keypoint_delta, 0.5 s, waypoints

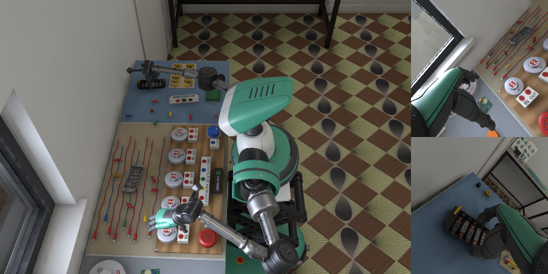R -362 1541 1703, 1 100 0, -5 0 100, 55, tips 15 11 125, 23 81 126, 6 81 125, -10 40 65, -21 39 59. L -177 1318 688, 0 100 0, 95 0 -31, 96, tips 15 12 123, 21 -106 124, 4 -106 125, -13 -107 122, -28 -104 102. Base. Camera 1563, -3 77 64, 100 4 0

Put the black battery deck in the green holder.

R500489500499500515500500485t501523496i499487498m500487497r500500494l501500496 L500500500501500502500500499 B500500500
